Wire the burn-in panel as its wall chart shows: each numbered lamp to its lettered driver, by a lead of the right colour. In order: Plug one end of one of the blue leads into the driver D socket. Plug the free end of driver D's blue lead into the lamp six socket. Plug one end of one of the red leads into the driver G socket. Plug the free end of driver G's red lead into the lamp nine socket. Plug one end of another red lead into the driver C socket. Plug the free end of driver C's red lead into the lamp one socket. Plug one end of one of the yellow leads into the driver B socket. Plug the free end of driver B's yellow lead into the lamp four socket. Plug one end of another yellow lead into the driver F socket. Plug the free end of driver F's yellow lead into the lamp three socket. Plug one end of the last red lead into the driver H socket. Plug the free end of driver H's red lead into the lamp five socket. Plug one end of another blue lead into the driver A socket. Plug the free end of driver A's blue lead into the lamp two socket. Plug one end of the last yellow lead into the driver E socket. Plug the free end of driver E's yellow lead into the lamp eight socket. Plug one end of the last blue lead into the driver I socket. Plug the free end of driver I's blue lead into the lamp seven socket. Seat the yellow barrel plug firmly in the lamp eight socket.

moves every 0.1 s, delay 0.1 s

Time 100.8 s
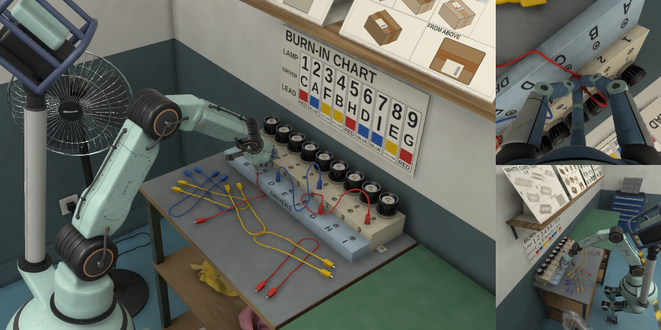C535 R513772638523577560527436572005t500495643i512505645m488505645e443680550

R500505500502500503500
R501507500502500504500t500503499
R501507500
R500506500t500502499i474495483
R500504500m526495483
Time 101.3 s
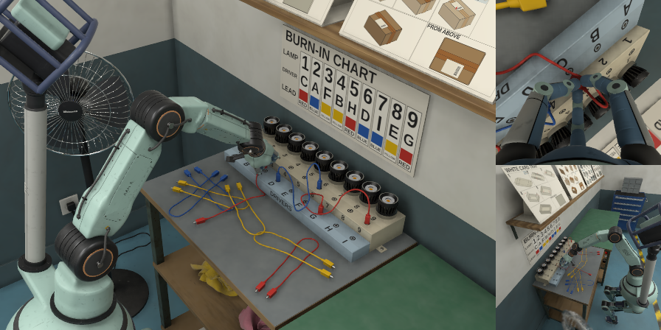C535 R513775639519576562530436570005t500495644i512505645m488505645e445682551

R500503500
R500503500
R500503500t500513492i478489486m521489487
hold
R500502500500500500500
